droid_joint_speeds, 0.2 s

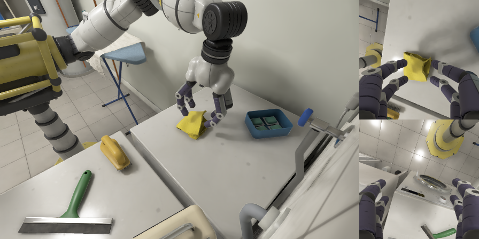R joints 111 33 -80 108 -67 104 140, 568 -163 964, 0 0 -100, -48 88 0, 202, tips 30 -117 235, 29 116 235, -29 116 235, -29 -116 235. L joints -48 141 37 59 -47 95 30, 781 631 928, -14 -7 -99, 89 43 -16, 72, tips 29 49 234, 29 -49 235, -29 -49 234, -29 49 235. Torso joints 402. Camera 1188 292 1396, -62 37 -69, 54 84 -4

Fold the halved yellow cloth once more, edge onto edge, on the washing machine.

[0.00, 0.00, 0.00, 0.00, 0.00, 0.00, 0.00, 0.00, 0.000, 0.000, 0.000, 0.000, 0.000, 0.000, 0.000, 0.000, 0.000, 0.000, 0.000, 0.000, -0.02, 0.06, 0.02, -0.10, -0.05, -0.07, -0.15, 0.64, 0.000, 0.000, 0.000, 0.000, 0.000, 0.000, 0.000, 0.000, 0.000, 0.000, 0.000, 0.000, 0.000]
